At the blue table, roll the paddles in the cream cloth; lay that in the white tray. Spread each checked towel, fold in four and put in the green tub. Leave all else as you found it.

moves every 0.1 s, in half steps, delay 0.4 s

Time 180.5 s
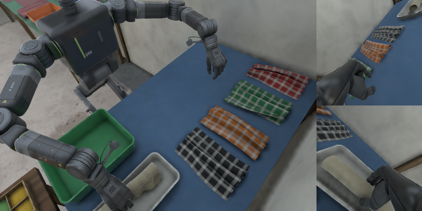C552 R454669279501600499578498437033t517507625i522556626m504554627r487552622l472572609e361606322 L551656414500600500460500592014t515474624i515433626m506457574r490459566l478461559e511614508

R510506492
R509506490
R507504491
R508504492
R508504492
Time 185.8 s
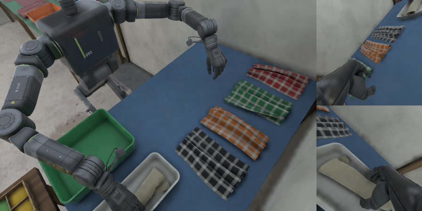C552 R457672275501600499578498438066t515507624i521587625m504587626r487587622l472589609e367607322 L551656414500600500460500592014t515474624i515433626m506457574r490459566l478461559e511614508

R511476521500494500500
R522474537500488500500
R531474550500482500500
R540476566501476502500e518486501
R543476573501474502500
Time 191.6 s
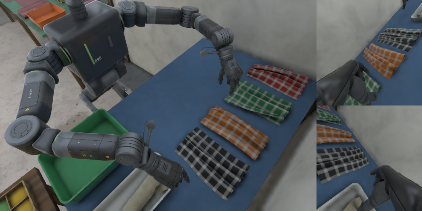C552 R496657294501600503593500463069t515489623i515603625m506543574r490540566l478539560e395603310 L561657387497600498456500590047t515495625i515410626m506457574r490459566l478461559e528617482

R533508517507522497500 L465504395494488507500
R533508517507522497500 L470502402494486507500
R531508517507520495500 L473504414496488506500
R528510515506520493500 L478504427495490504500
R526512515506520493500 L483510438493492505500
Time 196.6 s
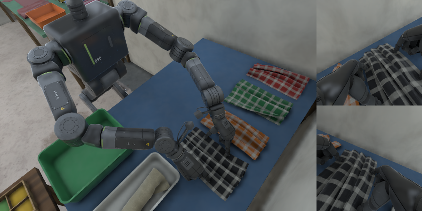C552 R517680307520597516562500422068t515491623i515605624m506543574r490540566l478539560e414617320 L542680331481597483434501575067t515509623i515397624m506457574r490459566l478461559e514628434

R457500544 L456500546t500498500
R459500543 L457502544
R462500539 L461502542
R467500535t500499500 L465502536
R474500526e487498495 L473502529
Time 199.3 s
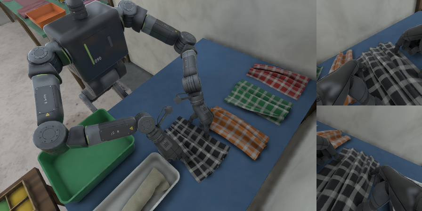C552 R501680325520597516562500422064t516494624i515602624m506543574r490540566l478539560e401617314 L526680349481597483434500575064t516505624i515397625m506457574r490459566l478461559e519635456

Ri500495501 Lt498501500
hold
hold
hold
Rt500501500
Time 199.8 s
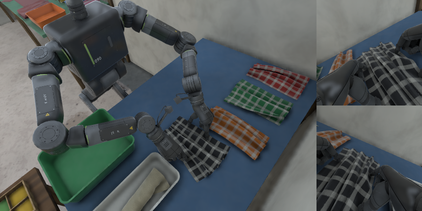C552 R501680325521597516562499422061t515494624i515597626m506543574r490540566l478539560e401617314 L526680349481597483434500575064t516505624i515397625m506457574r490459566l478461559e519635456

hold
Rt501500500
Ri500498500
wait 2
Lt498500500
hold
Ri499497501
hold
Ri499496501
Rt500499500 L498502501
R497502503t500497500i500497500 L495502504
R493502509t500496500i500498500 L491502510
R484502519 L483502518
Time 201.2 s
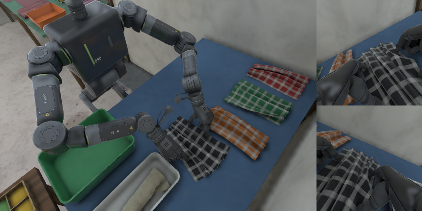C552 R501680325521597516563499422061t516494624i515596626m506543574r490540566l478539560e401617314 L526680349481597483434500575064t516505624i515397625m506457574r490459566l478461559e519635456

R474502530 L474502530e503504529
R465502541t499500500 L465502541e503504538
R459502547501498502500 L458502550499498498500e501508545
R454502551 L453502554e500512548
R453502554501496502500 L449502556e499512550
R453502554i500497501 L451502555500498500500e498510546
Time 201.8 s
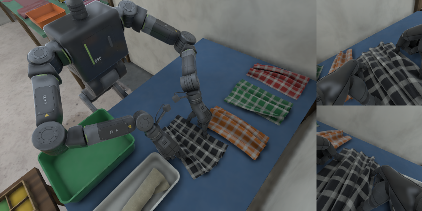C552 R498680328521597516563499422065t516490624i515596626m506543574r490540566l478539560e398618314 L523680353481597483434501575064t515505624i515397625m506457574r490459566l478461559e520635460

R458502550503496501500 L457502552
R462502544 L462502550
R466502538501496502500 L469502545t500501500
R470502536501496502500 L473502544500498500500
R470502536501494502500i500498500 L474502543
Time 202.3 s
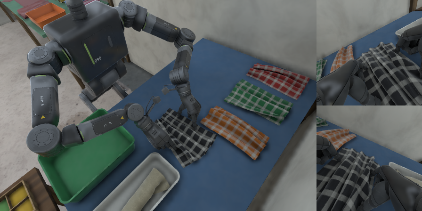C552 R487680341520597516564499423065t515490624i515596626m506543574r490540566l478539560e393619313 L512680365482597482432501574063t515505624i515397625m506457574r490459566l478461559e520637471

R471502536501494502500e493502499 L475502545500498500500
R474502532501494502500i500499500e496500500 L479502543500498500500t499501499
R479502528500494500500e496500500 L484502541500496500500
R483502522500494500500 L491502536
R487502516501494502500 L498500531
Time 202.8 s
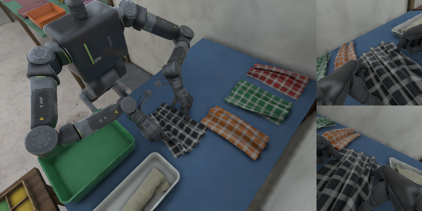C552 R480680349520597517567499426065t515490624i515596626m506543574r490540566l478539560e391621313 L505680376482597482432501573064t516505624i515397625m506457574r490459566l478461559e519638480

R490502508501494502500t500499500i500498501 L503500529499498498500
R493502503 L510500528499496498500
R492502501502496499500i500496501 L512500530500494500500t498500500
R493502499503496501500i500497500 L517500532
R490502498501494502500i500498500 L518500534500496500500
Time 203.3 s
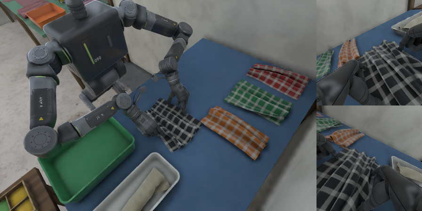C552 R476680355519597518570499429065t515490624i515597626m506543574r490540566l478539560e389621313 L503680384482597481430501571064t516506623i515397625m506457574r490459566l478461559e518637487

R491502495501494502500i500499500 L520500533499496498500
R491502495 L519500531500496500500t498500500
R491502493500496500500i499499500 L518500527500496500500
R491502495 L516500524500496500500
R493502494 L513500521e502484521
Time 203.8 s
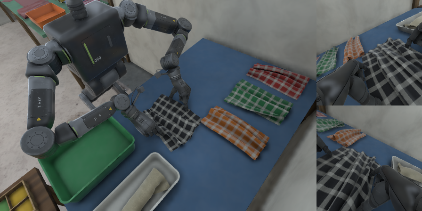C552 R474680355518597519573500431066t515489623i516597626m506543574r490540566l478539560e387620312 L507680391483597481427501569064t516506623i515397625m506457574r490459566l478461559e518634495

R496502495501498502500t500501500 L508500514499498498500i500499500e502486514
Ri499498500 L506500508i500498500
hold
hold
Ri499498500
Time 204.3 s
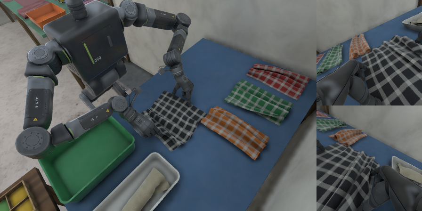C552 R472680354518597519574499433066t515489623i516597626m506543574r490540566l478539560e384620311 L511680397483597480425501567065t516506623i515397625m506457574r490459566l478461559e518630501

Ri499497501 Li500499500
Ri499496501
hold
Lt497500500
Ri500496501
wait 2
R498502501
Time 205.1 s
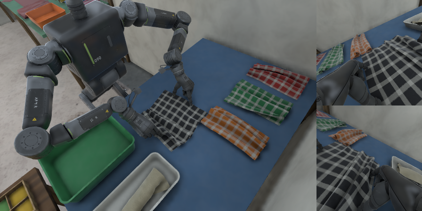C552 R472680353518597519575499434064t515490623i515595626m506543574r490540566l478539560e384620311 L512680398484597480425501566066t515507623i515396624m506457574r490459566l478461559e518630502

Ri500498500
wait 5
Lt498499500
hold
hold
hold
hold
Ri500497501
hold
hold
hold
Ri499497500 Lt499500500
Ri499498500
Ri499499500
hold
hold
Ri500499500
hold
hold
Ri500499500
hold
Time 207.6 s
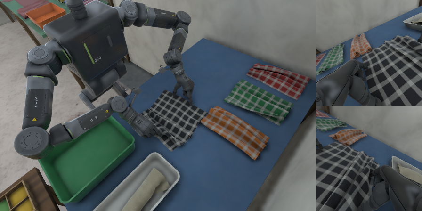C552 R472680353518597519575499434065t515490623i515596626m506543574r490540566l478539560e384620311 L512680398484597480425501566066t516507624i515396624m506457574r490459566l478461559e518630502

hold
hold
Ri500498500
Ri500498501
Ri500497501
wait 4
Ri500498500
Ri500499500
Lt498499499
hold
hold
Lt498499501
hold
Ri500498500
